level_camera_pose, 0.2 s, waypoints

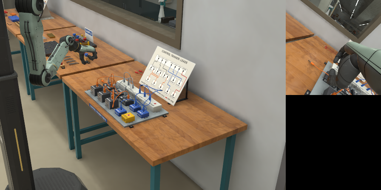R -352 864 2267, 18 96 20, 75 -26 60, 13, tips 22 34 129, 23 79 131, 8 53 90, -13 48 80. Base. Camera 1078, 0 44 90, 100 -1 0
R412716817518596520575474560013t500500500i500500500m500500500r500500500 B500500500

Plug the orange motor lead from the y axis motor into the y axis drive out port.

R412716817517596520575474560015t500499500 B490500500
